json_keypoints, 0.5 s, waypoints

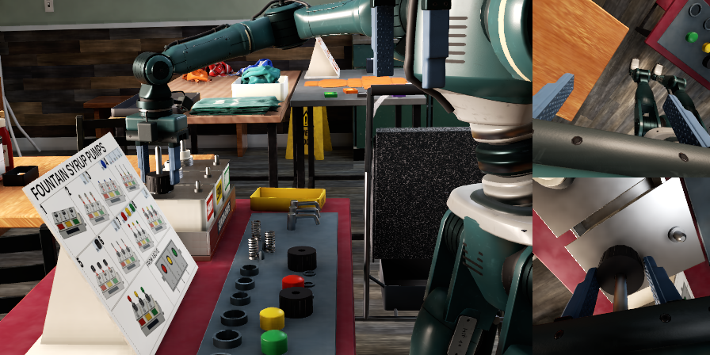R 480 -436 143, 0 0 -100, -79 61 0, 54. L 321 340 409, 0 0 -100, 0 -100 0, 110. Base. Camera 679 1116 499, -25 -94 -23, -96 26 -3
{"right": {"points": [480.8, -436.0, 262.9, 509.6, -458.9, 142.9, 451.3, -413.7, 142.9]}, "left": {"points": [321.3, 340.1, 529.4, 321.4, 275.1, 409.3, 321.3, 405.1, 409.4]}, "base": [0.0, 0.0, 0.000]}

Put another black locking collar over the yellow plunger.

{"right": {"points": [480.1, -436.3, 271.8, 510.4, -462.5, 151.9, 449.7, -410.6, 151.8]}, "left": {"points": [321.1, 340.3, 529.6, 321.1, 275.4, 409.6, 321.1, 405.4, 409.6]}, "base": [-0.2, -0.1, 0.000]}
